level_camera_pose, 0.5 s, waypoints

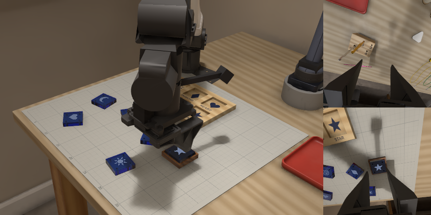R 40 431 567, -1 100 2, 66 2 -75, 47. L 305 345 289, 3 100 -1, 74 -3 -67, 75. Camera 471, 1 54 84, 100 -2 0
R510608392499600502566502425047 L576586322503600499574497433075

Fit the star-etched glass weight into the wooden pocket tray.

R511612391501600501565500424047
